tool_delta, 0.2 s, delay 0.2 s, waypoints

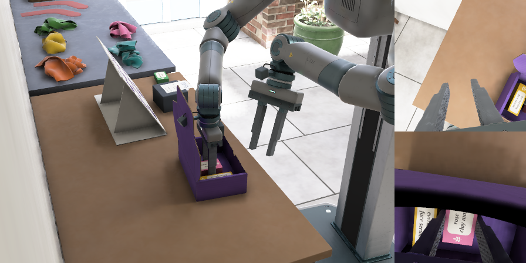R 27 922 1281, 0 100 0, -25 0 97, 51. L 159 700 1058, -23 93 -30, -79 0 61, 40. Base. Camera 959, -1 52 85, 100 1 0

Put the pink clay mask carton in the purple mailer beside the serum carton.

R499500515500501500510 L500500500499500501500 B500500500
